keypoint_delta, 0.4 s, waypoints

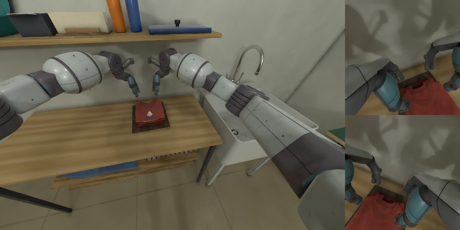R -119 426 713, -23 92 -31, -23 26 94, 65, tips 21 15 153, 30 100 154, 6 100 154. L -247 423 685, 33 93 -17, 23 -25 -94, 65, tips 21 -15 153, 30 -100 155, 6 -100 155. Base. Camera 591, 0 68 73, 100 0 0

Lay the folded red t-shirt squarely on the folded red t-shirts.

R572459354492518529489493542t500500500i500501500m500500500 L508463341494519528491493541t500500500i500500500m500499500 B500500500
